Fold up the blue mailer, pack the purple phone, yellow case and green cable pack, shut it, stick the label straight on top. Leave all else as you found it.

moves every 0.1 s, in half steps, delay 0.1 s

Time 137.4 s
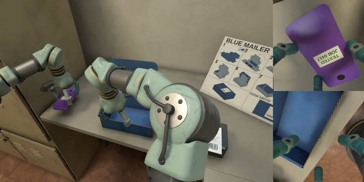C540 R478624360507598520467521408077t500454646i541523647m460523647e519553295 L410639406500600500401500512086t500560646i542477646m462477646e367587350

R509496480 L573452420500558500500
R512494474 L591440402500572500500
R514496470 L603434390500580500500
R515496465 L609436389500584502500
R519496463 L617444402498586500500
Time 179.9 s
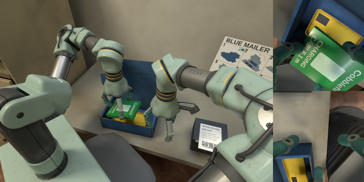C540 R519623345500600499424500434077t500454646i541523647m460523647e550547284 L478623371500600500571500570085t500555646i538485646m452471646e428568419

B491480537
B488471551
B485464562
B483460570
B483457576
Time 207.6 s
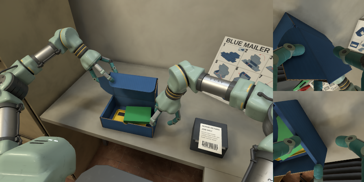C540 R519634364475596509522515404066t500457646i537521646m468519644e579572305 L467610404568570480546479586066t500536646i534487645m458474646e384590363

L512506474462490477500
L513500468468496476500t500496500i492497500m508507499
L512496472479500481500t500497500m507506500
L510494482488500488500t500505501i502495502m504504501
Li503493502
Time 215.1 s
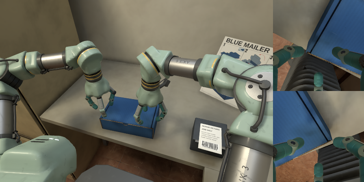C540 R506623358495600501523503403059t500463646i533519647m468519647e558554307 L462623372505600498573497568058t500536646i532481646m468481646e390572359

hold
hold
hold
hold
hold
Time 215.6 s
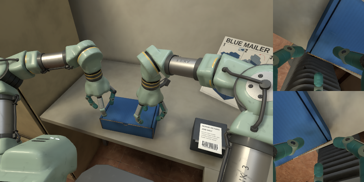C540 R507622359495600501523503403059t500463646i533519647m468519647e558554307 L462623372505600498573497568059t500537646i532481646m468481646e390571359

hold
B499502498
B494510489
R499496496 B487523473
B480537457
B476547447
B473552442
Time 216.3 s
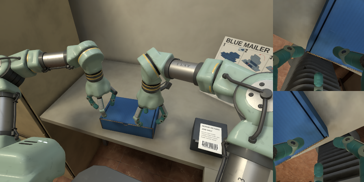C540 R506623354494600502516503401059t500463646i533519647m468519647e552554299 L462623371505600498577498563059t500537646i532481646m468481646e388571363

B474551443
B477544449
B483532462
B491518479
hold
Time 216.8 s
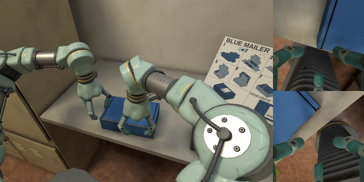C540 R495622343496600503497503400059t500463646i533519647m468519647e532554280 L455623368505600497588497548059t500537646i532481646m468481646e384571374

hold
hold
hold
hold
hold
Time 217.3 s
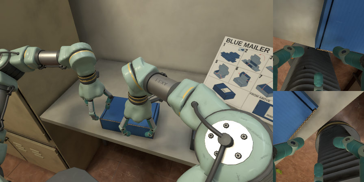C540 R496622343495600503497503400059t500463646i533519647m468519647e532554280 L456623368505600497588497547059t500537646i532481646m468481646e383571374

hold
hold
hold
hold
R503498495502500500500m501499500
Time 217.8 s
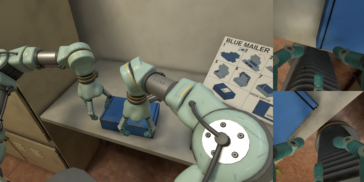C540 R496622343495600503497503400059t500463646i533519647m468519647e532554280 L456623368505600497588497547059t500537646i532481646m468481646e383571374

R522496485513496504500t500509500i492495500m508495500
R548496469525494508500t500511500i490494500m511494500
R582494450542488514500t500511500i489494500m511494500
R606496436555486518500i495497500m502499499
R619500430564484521500t500508497i489494495m511493495
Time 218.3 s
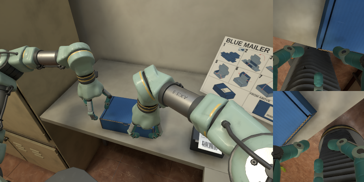C540 R507622338489597522502523403034t500475646i522513647m479513647e548558263 L456623368505600497588497547059t500537646i532481646m468481646e383571374

R623506427568484520500t500502500i497498500m504498500
R623510429571484518500t500503501i497498501
R625514431573486515500
R626518433573486514500t500510496i487493494m513492494e539654300
R624522437573488514500t500501500i499500500m500499500e510644321
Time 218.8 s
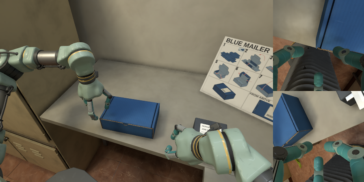C540 R532624325472571564506568427019t500482646i515508645m485509646e569586219 L456623368505600497588497547059t500537646i532481646m468481646e383572374

R611524447568490510500t500498501i503502501
R599524455562494509500m494504503
R588522463555496506500m497502501
R580520468552498507500
R575520473549498505500e487554464 Le504502501
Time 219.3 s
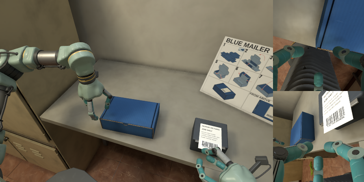C540 R551628316464538585504592460024t500480647i517510646m483510647e566604197 L456623368505600497588497547059t500537646i532481646m468481646e383572374

R571520475547498505500e491548479
R569520478547498503500e495544493 Le504504501
R566518480545500503500
R554512484539502502500
R533506491525502502500
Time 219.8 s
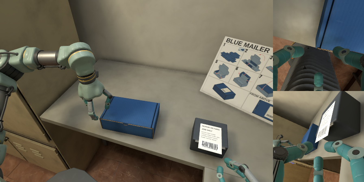C540 R568632311462505593500600494024t500480647i517510646m483510647e564615192 L456623368505600497588497547059t500537646i532481646m468481646e383572374

hold
hold
R496496501502500500500
hold
hold
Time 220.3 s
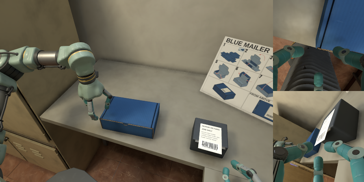C540 R569632311463500593500600500024t500480647i517510646m483510647e564616193 L456623368505600497588497547059t500537646i532481646m468481646e383572374

R498498498
R496498501
R490506516
R483516535
R479520548500498500500
R479516550
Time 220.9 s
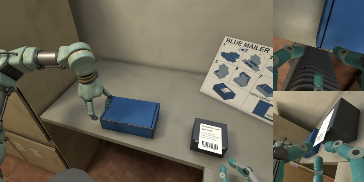C540 R568634314463500593500600500024t500480647i517510646m483510647e565617194 L456623368505600497588497547059t500537646i532481646m468481646e383572374

R480508545
R480502541
R480498539
R481496537t500503500i498498500m503498500
R486496526t500505500i496498500m504498500
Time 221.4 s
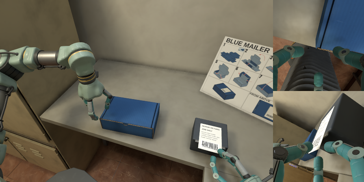C540 R564636324462500592499600500023t500481647i517510646m483510647e568621203 L456623368505600497588497547059t500537646i532481646m468481646e383572374

R492494513i496498500m504498500
R496492503t500506498i493496497m508496497
Rt500501500i498499500m501499500
R498494498i500500501
hold
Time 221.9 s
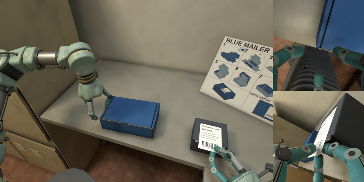C540 R563635326462500593500600500012t500486646i512507646m488507646e568622204 L456623368505600497588497547059t500537646i532481646m468481646e383572374

Rt500504500i497498500m503498500
Ri496497500m504498500
Rt500505500i496497500m504498500
Rt500504500i496497500m504498500
Rt500504500i495497500m504498500
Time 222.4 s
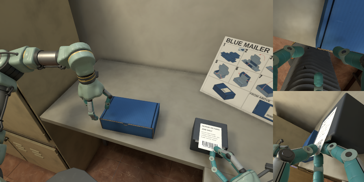C540 R563635326462500593500600500005t500490647i509505647m491505647e568622204 L456623368505600497588497547059t500537646i532481646m468481646e383572374

Rt500499500i495497500m500499500
Rt500510494i487493491m512493492
Rt500521486i475486479m524485480
Rt500530479i465481465m532481469
Rt500528480i467481467
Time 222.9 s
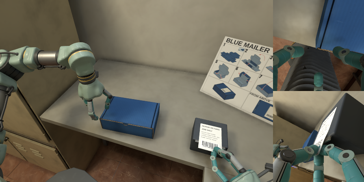C540 R563635326462500593500600500000t500493645i506503646m496504645e568622204 L456623368505600497588497547059t500537646i532481646m468481646e383572374

Ri468481468
Rt500526481
R497492494
R494480487
R491468479
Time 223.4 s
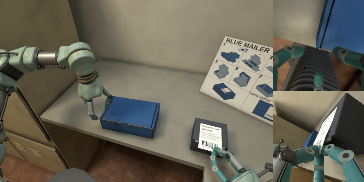C540 R563634326462500593500600500000t500494645i506503646m496503644e568621204 L456623368505600497588497547059t500537646i532481646m468481646e383572374

R490460475
R490454473
R488446471
R488436471
R488432473
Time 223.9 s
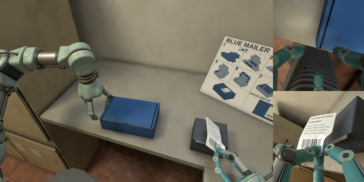C540 R562626321462500593500600500000t500494645i506503646m497503644e567618199 L456623368505600497588497547059t500537646i532481646m468481646e383572374

R491440479
hold
R495482495
hold
hold
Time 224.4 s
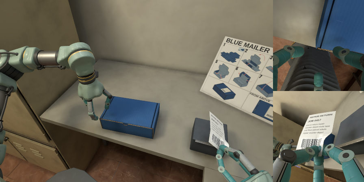C540 R560618318462500593500600500000t500494645i506503646m497503644e565614195 L456623368505600497588497547059t500537646i532481646m468481646e383572374

hold
hold
hold
R496496501
R494496501
hold
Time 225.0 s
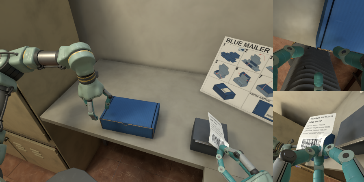C540 R560617318462500593500600500000t500494645i506503646m497503644e565614195 L456623368505600497588497547059t500537646i532481646m468481646e383572374

R496496501
hold
hold
Rt500524483i470483471m527484474
Rt500518488i476486479m521487482
Rt500513493i482490487m515490489
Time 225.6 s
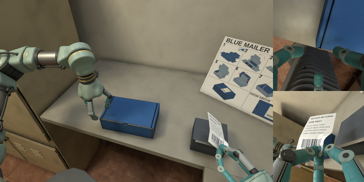C540 R560617318462500593500600500000t500494645i506503646m497503644e566614195 L456623368505600497588497547059t500537646i532481646m468481646e383572374

Rt500510495i485492490m512493492
Rt500508496i488493492m509494494
Rt500507496i490494493m507495495
Rt500506497i491495494m505496496
Rt500505497i492496495m504496497
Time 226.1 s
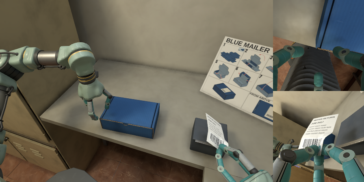C540 R560617318462500593500600500000t500492646i507504646m496503645e566614195 L456623368505600497588497547059t500537646i532481646m468481646e383572374

Rt500505498i493496496m504497498
Rt500505498m504497498
R485496508499500496500t500505498i494497497m503497498 L499498504500496500500t500492500i493504500m507504500
R465496521496500488500 L499498510498490498500t500489500i490506500m510506500
R433498542493500481500t500504498i495497497 L503496520498482498500t500489500i490506500m510506500
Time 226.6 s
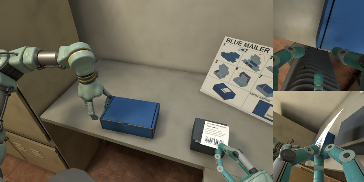C540 R558617319462501593502600500000t500492646i507504646m495504645e566614196 L456623368505600497587497549046t500530646i527484647m473484647e384572374

R408498560490502473500 L504496530495476497500t500490500i490506500m510506500
R397498568489502469500 L505496536495470497500t500493498i491505497m509505497
R400494565491500469500m503497498 L508496537495470497500t500498500i498501500m502501500
R409494558492498473500 L507496535495468497500t500496499i494503498m506503498
R413494553492498475500 L507494535495468497500t500486494i483510491m517510491
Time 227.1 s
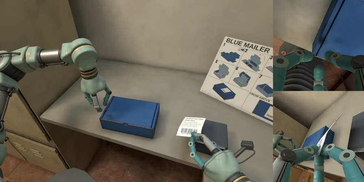C540 R539618332464515592521597493000t500491647i507504646m495504645e570605208 L458622375507600495576498565024t500520646i517490645m483490645e384574375

R411494556490498475500 L508494537493468497500t500498499i497502499m503502499
R407494558490498473500e477334619 L508494541493466497500t500504502i506497503m495497503
R400496565487498470500e454326640 L509494545493462497500
R393500570487498466500 L509494549492458497500t500504502
R386500575487496464500 L510494551492456497500t500501501
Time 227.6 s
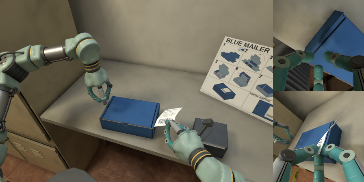C540 R520618345466528590540591487000t500491647i507504646m495504645e564573233 L461622384511599492556501583023t500520646i517491646m484491646e386575376

R382498578487496464500 L509494549492456499500
R382498578487494464500 L510494543492462499500
R384498576487494466500 L510494537494468499500
R400498563488494471500 L508494529494474499500
R420498548491494477500 L505496521496480499500
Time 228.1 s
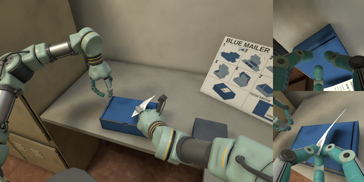C540 R496619362471545585562576481000t500491647i507504646m495504645e537546264 L463621394514598489532506595024t500520646i517490646m483490646e389576376

R451498527 L504496512498488500500
hold
R494496501500500498500
hold
hold
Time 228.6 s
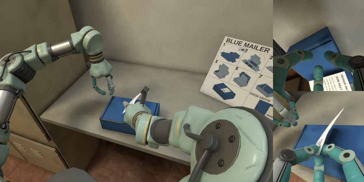C540 R490619366473549583567572480000t500491647i507504646m495504645e527542269 L463621396515598489527507596024t500520646i517490646m483490646e390576376

hold
hold
hold
R503498495
hold
